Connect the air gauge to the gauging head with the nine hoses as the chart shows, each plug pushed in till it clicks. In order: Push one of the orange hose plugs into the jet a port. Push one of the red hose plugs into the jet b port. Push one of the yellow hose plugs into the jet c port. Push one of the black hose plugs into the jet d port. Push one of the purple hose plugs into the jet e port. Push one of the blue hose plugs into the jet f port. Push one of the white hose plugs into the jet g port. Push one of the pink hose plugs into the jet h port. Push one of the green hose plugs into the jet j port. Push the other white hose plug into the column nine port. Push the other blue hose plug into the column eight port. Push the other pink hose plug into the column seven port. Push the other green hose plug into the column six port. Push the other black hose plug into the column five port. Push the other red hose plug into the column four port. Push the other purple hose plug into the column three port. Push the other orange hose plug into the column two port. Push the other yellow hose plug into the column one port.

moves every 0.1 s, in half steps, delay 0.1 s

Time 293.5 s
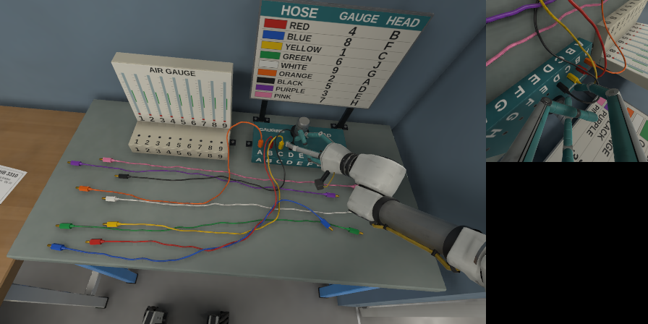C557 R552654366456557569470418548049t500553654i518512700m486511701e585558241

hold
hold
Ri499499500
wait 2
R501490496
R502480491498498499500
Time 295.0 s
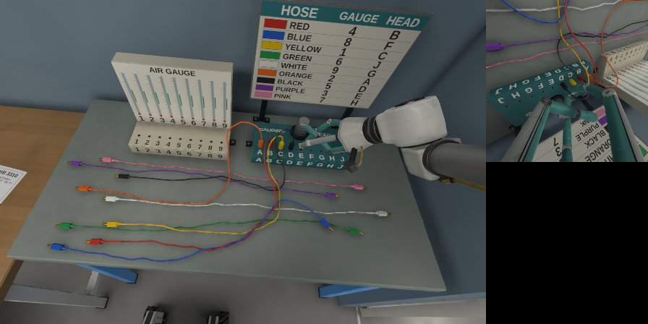C557 R557639352464586536436449558043t500553654i513508699m487508700e562526252

R509504432453460437500e485508522
R507522435456458434500e491522531
R505540441461458431500e492532537
R504550448467458430500e492542545
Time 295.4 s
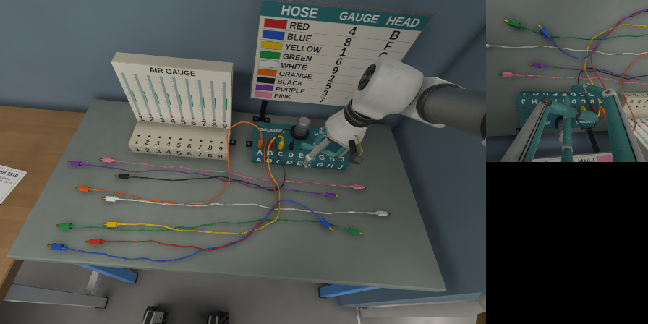C557 R560641338494600504412493547043t500553654i513508699m487508700e557524255

R504562456474460432500e491552551
R508568463478462433500e494564555
R510568473485468444500e494568555
R512564481490474455500e496564546
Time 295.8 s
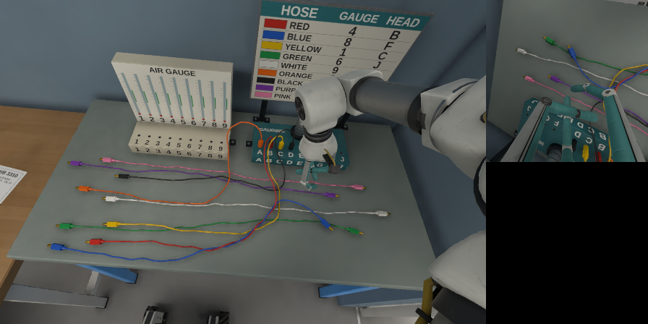C557 R564652330535594492409535523043t500553654i513508699m487508700e556531262

R511546487493482471500e501552531
R508532490e508540517
R507516494498496492500e513530505
Re513524503
